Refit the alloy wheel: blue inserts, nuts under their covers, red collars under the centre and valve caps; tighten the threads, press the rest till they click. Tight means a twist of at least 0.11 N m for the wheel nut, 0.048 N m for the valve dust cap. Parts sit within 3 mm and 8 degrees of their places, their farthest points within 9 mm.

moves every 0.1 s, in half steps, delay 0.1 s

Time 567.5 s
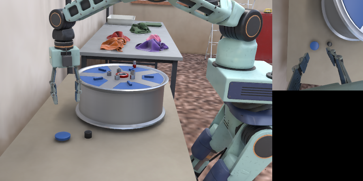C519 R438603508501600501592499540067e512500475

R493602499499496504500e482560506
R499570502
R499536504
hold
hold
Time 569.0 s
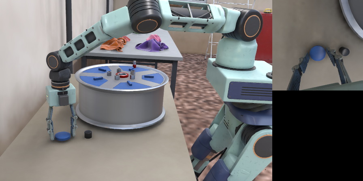C519 R435635507500600500590500543067e505521478

hold
R500500500500500500460
R500500500500500500460
R500500500500500500460
R500500500500500500460
R500500500500500500490
R500500500500500500490
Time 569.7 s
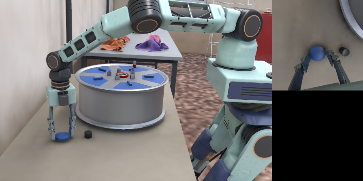C519 R435635507500600500590500543056e505521478

R500486500500500500490
R500460500
R502424501e512450489
R505394504500498500500e518434484
R510378510500496500500e522424489
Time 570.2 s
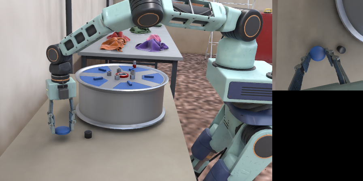C519 R435626507500600500590500543056e507514477

R518376519500494497500e525420497
R528380535500494497500e526418506
R539390551501496498500e528420510
R553404568501496498500e530422516
R565424582500494497500e527432524
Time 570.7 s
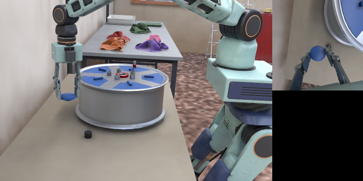C519 R441594514499600500588501547056e514492476

R572446593500494497500e522442530
R576466597500496497500e517452537
R580480602501496498500e512460540
R581490603501494498500e508468545
R580496602500494497500e504474549
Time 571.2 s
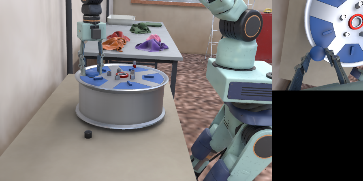C519 R461581540499600500586501552056e520476485

R580500602501496498500e500480554
R580504602501496498500e499482556
R575506595501496498500e497488559
R560512576501496498500e494498549
R540520550e491506534
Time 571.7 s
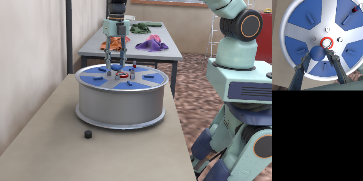C519 R482581567500600499583501556056e521470500

R518518525
R505510509
hold
hold
hold
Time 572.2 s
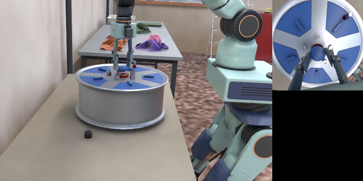C519 R487584575500600500583500556056e519471505

hold
R500506500499500502500
R500512500496500502500
R500514500
R500510500
R500506500
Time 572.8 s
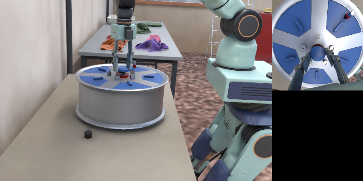C519 R487586575499600499583501556056e519471507

hold
hold
hold
R500502500
R500508500
R500514500
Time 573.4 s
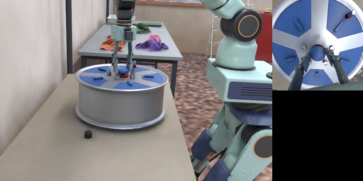C519 R487587575499600499583502556056e518472507

R500518500
R500518500502500501500
R500520500
R500528500
R500534500
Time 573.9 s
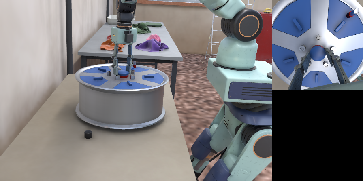C519 R487590575499600500583501556056e518473508

R500534500
R500534500498500499500
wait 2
R500524500
R500512500
R500504500
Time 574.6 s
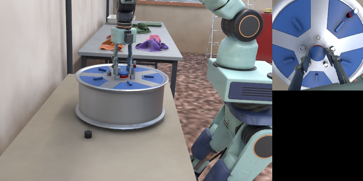C519 R487590575499600500583501556056e518473507

R500496500e498502496
R500494500
hold
hold
R500494500498500499510
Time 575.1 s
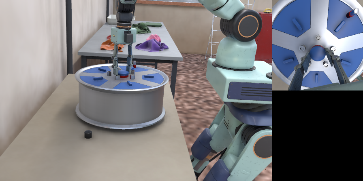C519 R487590575499600500583501556056e518473507

R500494500500500500506
hold
hold
R500492500
R498472499
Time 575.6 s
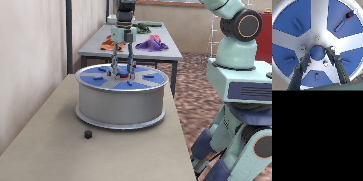C519 R487589575499600500583501556062e518473506

R492462484500496500500
R479466455500490500500
R466480424498484499500
R455492403500480500500e517492440
R450500393500476500500e515500436
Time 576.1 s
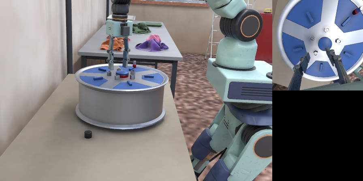C519 R482581563499600499577501563062e523468500

R446502388500474500500
R446502388500474500500
R448502389500474500500
R449506388500474500500e509514451
R449514390500474500500e502522453
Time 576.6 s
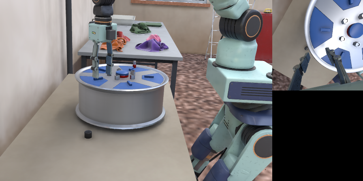C519 R468581532500600500560500580062e527468484

R455536405500476500500e491530463
R466566430498478499500e477540477
R480594461498482499500e466550488
R491614485499488502500e460556499
R500622497e458560505
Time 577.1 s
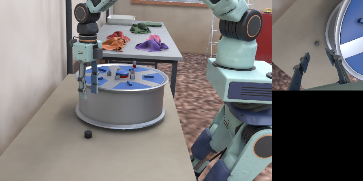C519 R459598513501600500542499591062e523479475

R503620502499498502500e457564509
R502606501
R500580503
R500546503
R500518500
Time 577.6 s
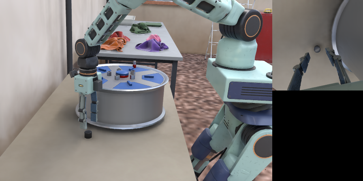C519 R459625513501600500541500591062e513495477

R500502500
hold
hold
R497516500500500500482
R494532501
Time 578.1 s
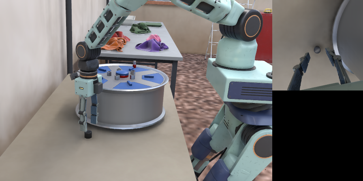C519 R459627513500600500541500591062e512496477

R496538502
R500534500
R500522500
R500512500
R500506500
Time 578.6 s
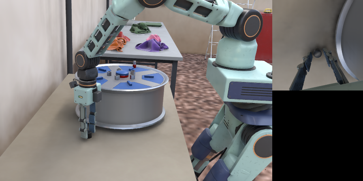C519 R458635513500600500541500591044e509502479

hold
R500500500
hold
R500500500500500500460
R500500500500500500460
R500500500500500500460
R500500500500500500464
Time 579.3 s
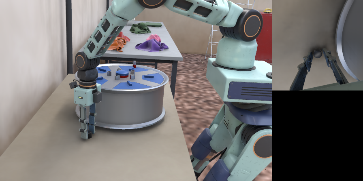C519 R458635513500600500541500591036e509502479

hold
hold
R500496500
R500476500e509488489
R500448500
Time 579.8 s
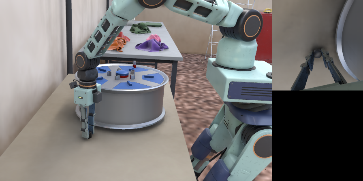C519 R458635513500600500541500591028e509502479

R500416500
R499392502
R499382504
R500380510501502498500e541436494
R498382519e537444499
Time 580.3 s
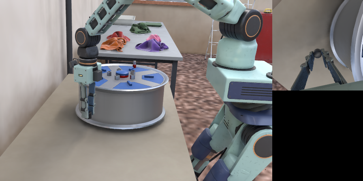C519 R458612513499600500541501591028e517487477

R498382529e533448511
R495396547e520456526
R493414566e507470536
R491444588e488488547
R493474605e475502557
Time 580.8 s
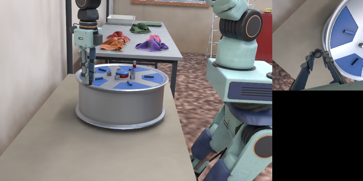C519 R457582524500600500542500591028e524473481

R504492613500502500500e473506563
R519496620500502500500e477504564
R537496614e488496560
R549496608e495492557
R558500600e499492553
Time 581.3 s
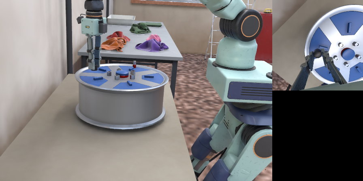C519 R461578554500600500542500591028e518473498

R557508589
R540518562
R524526534
R508518512
R502506504
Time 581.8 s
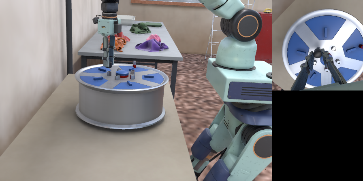C519 R473581574500600500543500590028e518473510

hold
R500500500
hold
hold
R498498499
hold
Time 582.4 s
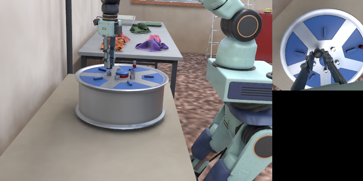C519 R473582575500600500543500591028e517473510

hold
hold
R500508500497500500500
R501514498
R502514501
R502512501
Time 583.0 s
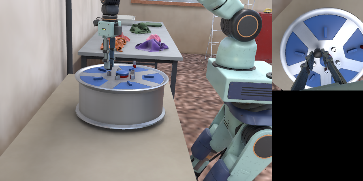C519 R473583575500600499543501591028e517473511

R500508500
hold
hold
hold
R502504501
R503508500
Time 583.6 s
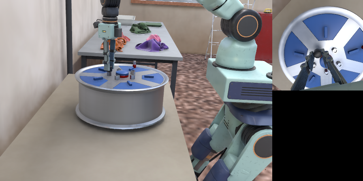C519 R473585575500600499543501590028e517474511

R501514498
R500518500
R500520500
R500520500
R500520500
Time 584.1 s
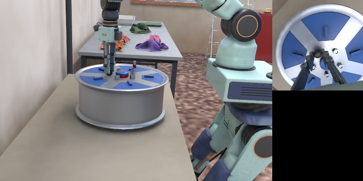C519 R473589575500600499543501590028e515476512

R500520500
R500528500
R500536500e488518498
hold
hold
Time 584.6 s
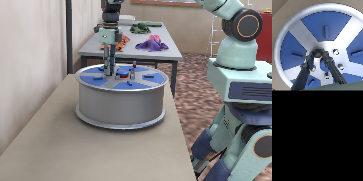C519 R473590575499600499542501591028e515477512

hold
R500522497
R501512498
R500502500
R500494500
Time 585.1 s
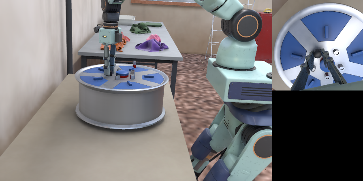C519 R473591575499600499542501591028e515476512

hold
hold
R500492500500502500512
hold
R501496498
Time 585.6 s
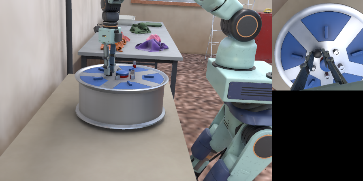C519 R473590575499600499543501590035e515476512

hold
R500492500
R500474500
R500460500
R500456500
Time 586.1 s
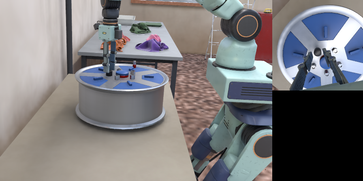C519 R473587575499600499543501590040e516475511

R500466500
R500484500
hold
hold
hold
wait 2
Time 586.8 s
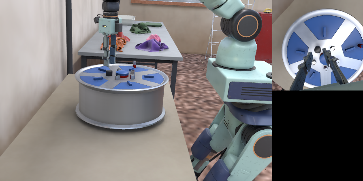C519 R473580575499600499543501590040e519471511

R499502502
hold
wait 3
B500498500
B500495500
B499492500
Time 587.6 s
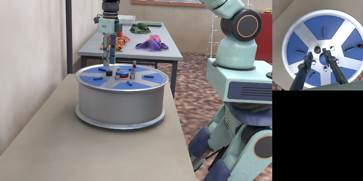C519 R473580575499600499543501590040e518472511

B499489500
B499486500
B500484500
B499481500
B499479500
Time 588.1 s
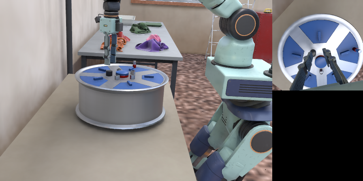C519 R474580582499600499543501590040e519472517

B499476500
B499474501
B498472501
B498471500
B499469500
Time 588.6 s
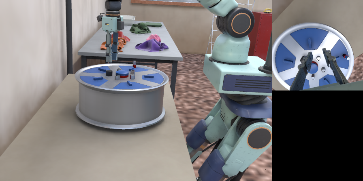C519 R474580595499600499543501590040e520472531

B499467500
B498465500
B498465500
B498463501
B498462501
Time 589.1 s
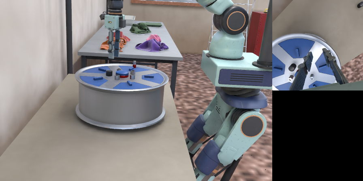C519 R476580615499600499543501590040e521472549

B498461500
B498461500
B498461500
B498460500
B498460500
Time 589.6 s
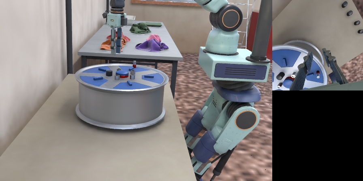C519 R477580636499600499543501590040e523472570

B498460501
B498462501
B498462500
B498463500
B498463500
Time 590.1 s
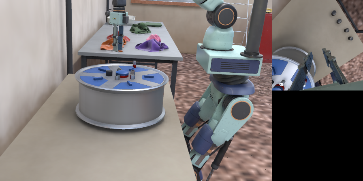C519 R479580657499600499543501590040e525472591

B498465500
B498466500
B499468500
B499469500
B499470501
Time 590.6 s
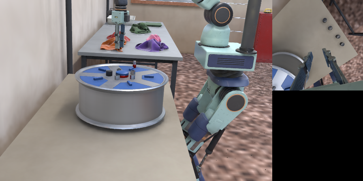C519 R480580676499600499543501590040e526472610

B498473501
B498476500
B499478500
B499480500
B499482500
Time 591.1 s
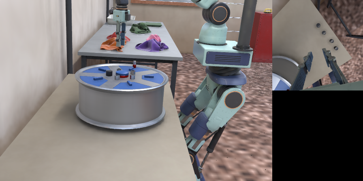C519 R481580689499600499543501590040e527472624

B499485500
B500487500
B500490500
B500493500
B499496500
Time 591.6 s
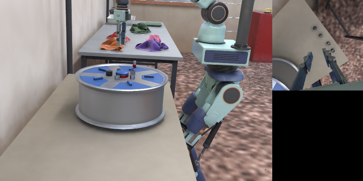C519 R482580696499600499543501590040e527472632

hold
hold
hold
hold
R498498503500500500504
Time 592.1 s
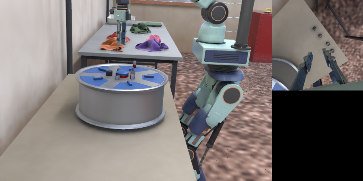C519 R482580697499600499543501590040e528472633

R492494517
R484490530500502500500
R479502539500504500500
R479522539500506500500
R481562533500508500500
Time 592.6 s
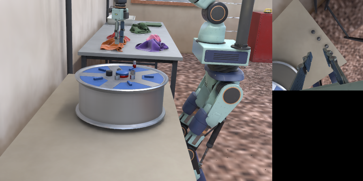C519 R478580704500600499544501590044e526474637

R487596523500510500500
R492618514502510501500e462570518
R495622509502510501500
R499624504503512500500
R500618503502512501500
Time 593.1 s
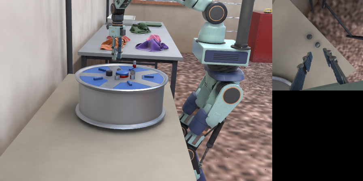C519 R475608709500600499553501585044e516491645

R501596498502508501500
R500566500
R498534499e493524499
hold
hold
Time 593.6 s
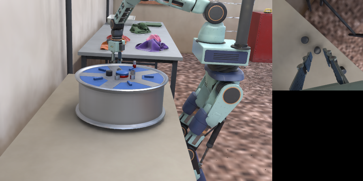C519 R475627709500600500557500582044e512505649

hold
R500514500
R500530500
R500538500
R499532502
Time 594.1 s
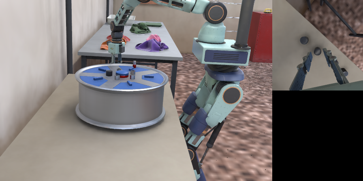C519 R475631709500600500557500582044e511507649

R500524500
R500512500
R500506500
R500502500
hold
